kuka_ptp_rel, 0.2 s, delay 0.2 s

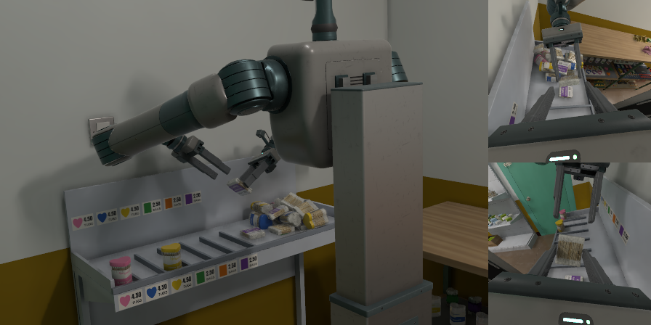R joints 64 44 -87 84 -41 55 -68, 589 -97 185, -17 87 -47, 94 0 -35, 65. L joints 67 28 -75 84 -67 66 -38, 608 -21 240, -24 -72 -66, -94 1 33, 78. Torso joints 921. Base. Camera -991 999 630, 80 -57 -19, -58 -81 -5

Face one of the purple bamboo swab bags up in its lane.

R: GRIP(63.0)
L: PTP_REL {A1 -0.85, A2 -1.20, A3 -0.54, A4 -0.38, A5 -1.00, A6 -1.17, A7 0.23}
L: GRIP(78.4)
